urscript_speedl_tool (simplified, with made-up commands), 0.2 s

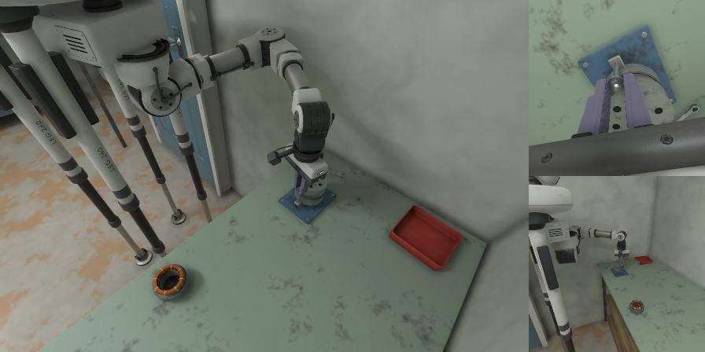R 106 517 435, 1 100 0, -51 1 86, 16. Base. Camera 624, 1 74 68, 100 -1 0

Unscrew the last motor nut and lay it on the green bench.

speedl(in_tool([-0.001, 0.001, -0.001, 0.00, 0.01, 2.25]), a=5)
rq_move(218)
set_base([0.000, 0.000, 0.00])
